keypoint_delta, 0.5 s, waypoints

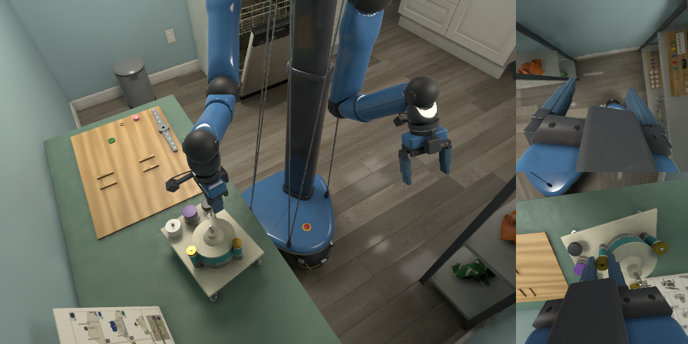R -145 736 492, 0 100 -1, 57 -1 -82, 23. L 420 692 544, 23 88 -41, -97 15 -21, 94. Base. Camera 930, -3 78 63, 100 4 0

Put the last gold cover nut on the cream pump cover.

R500501498506500492495501508 L501500500 B500500500
